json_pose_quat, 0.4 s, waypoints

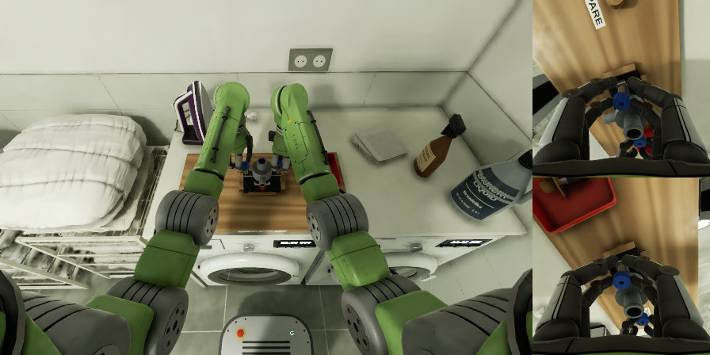R 594 -58 129, 0 0 -100, -94 34 0, 4, tips 18 -12 143, 18 9 142, -18 19 146, -18 -19 146. L 602 87 131, 0 0 -100, 94 -34 0, 13, tips 18 15 146, 18 -13 145, -18 -19 147, -18 21 147. Base. Head 0 54. Camera 108 0 740, 58 0 -82, 0 -100 0
{"right": {"position": [0.594, -0.058, 0.129], "rotation": [0.001, -0.573, 0.819, 0.000], "gripper": 0.004, "thumb": [0.018, -0.012, 0.143], "index": [0.018, 0.009, 0.142], "middle": [-0.018, 0.019, 0.146], "ring": [-0.018, -0.019, 0.146]}, "left": {"position": [0.602, 0.087, 0.131], "rotation": [0.001, -0.819, -0.573, 0.001], "gripper": 0.013, "thumb": [0.018, 0.015, 0.146], "index": [0.018, -0.013, 0.145], "middle": [-0.018, -0.019, 0.147], "ring": [-0.018, 0.021, 0.147]}, "base": [0.000, 0.000, 0.000], "head": [-0.001, 0.950]}

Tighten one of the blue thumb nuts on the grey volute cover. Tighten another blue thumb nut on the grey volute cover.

{"right": {"position": [0.587, -0.053, 0.129], "rotation": [0.001, -0.358, 0.934, 0.000], "gripper": 0.018, "thumb": [0.018, -0.019, 0.145], "index": [0.018, 0.019, 0.145], "middle": [-0.018, 0.018, 0.145], "ring": [-0.018, -0.018, 0.145]}, "left": {"position": [0.609, 0.082, 0.130], "rotation": [0.001, -0.935, -0.355, -0.001], "gripper": 0.030, "thumb": [0.018, 0.023, 0.147], "index": [0.018, -0.023, 0.146], "middle": [-0.018, -0.024, 0.147], "ring": [-0.018, 0.022, 0.146]}}
